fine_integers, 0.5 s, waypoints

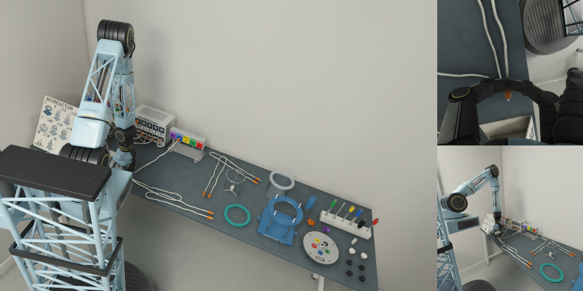R 457 39 845, -5 3 -100, -88 48 5, 0, tips 0 -16 158, 30 116 164, 0 5 161, -30 120 162. Base. Camera -588 -432 2015, 78 1 -62, 15 -97 17
45724,3877,84464,15875,-26773,-729,0,0,-1589,15800,3034,11595,16439,0,488,16058,-3034,11954,16164,0,0,0

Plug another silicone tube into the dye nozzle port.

46446,3482,85526,15377,-27016,-625,0,0,-675,15314,3034,11180,16656,0,-911,15178,-3034,11773,16331,38,0,-5
